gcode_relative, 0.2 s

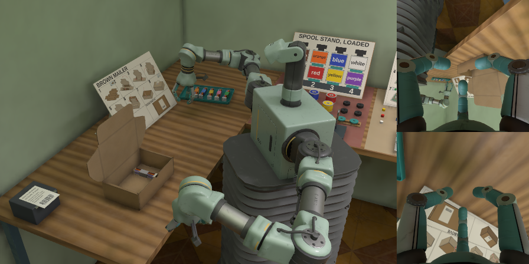R 244 -637 893, 9 -8 -99, 57 82 -2, 40, tips 0 -28 146, 24 14 147, -25 14 146. L 436 221 971, -1 -57 -82, 87 40 -29, 45, tips 0 31 133, 27 -15 132, -26 -15 133. Base. Camera 607 1079 1817, -20 -82 -54, -97 25 -1

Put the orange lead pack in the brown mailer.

T1 G91 G1 X-22.8 Y-54.3 Z-2.9 A0.2 B0.6 C-7.5 S40.7
T2 G91 G1 X0.0 Y0.0 Z0.0 A0.0 B0.0 C0.0 S45.1
